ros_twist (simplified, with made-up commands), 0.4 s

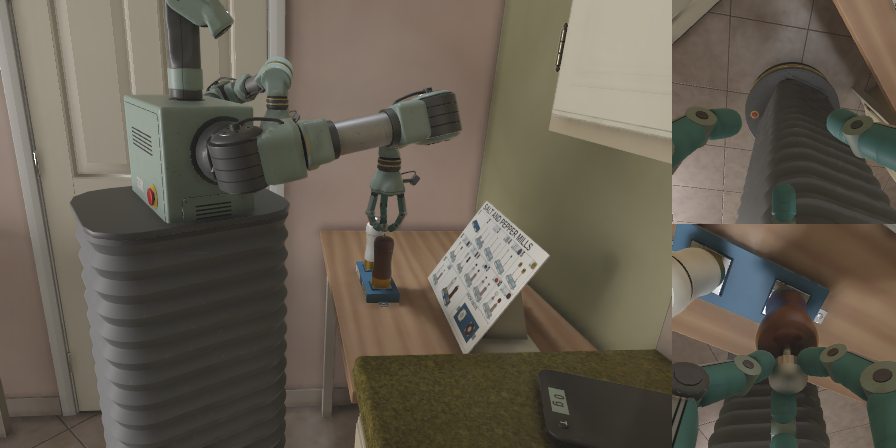R 506 -68 202, 0 0 -100, -56 -83 0, 19, tips 0 -15 146, 17 9 146, -15 9 146. L 343 218 326, 0 0 -100, 82 -57 0, 65, tips 0 40 146, 35 -20 146, -35 -20 146. Base. Camera -282 -954 605, 55 77 -33, 82 -57 4

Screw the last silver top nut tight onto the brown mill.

right_twist: {linear: {x: 0.003, y: 0.002, z: -0.018}, angular: {x: 0.00, y: -0.01, z: 0.00}}
right_gripper: {position: 0.004}
right_thumb: {thumb_x: 0.000, thumb_y: 0.000, thumb_z: 0.000}
right_index: {index_x: 0.000, index_y: 0.000, index_z: 0.000}
right_middle: {middle_x: 0.003, middle_y: 0.003, middle_z: 0.000}
left_twist: {linear: {x: 0.000, y: 0.000, z: 0.000}, angular: {x: 0.00, y: 0.00, z: 0.00}}
left_gripper: {position: 0.065}
left_thumb: {thumb_x: 0.000, thumb_y: 0.000, thumb_z: 0.000}
left_index: {index_x: 0.000, index_y: 0.000, index_z: 0.000}
left_middle: {middle_x: 0.000, middle_y: 0.000, middle_z: 0.000}
cmd_vel: {linear: {x: 0.000, y: 0.000}, angular: {z: 0.000}}
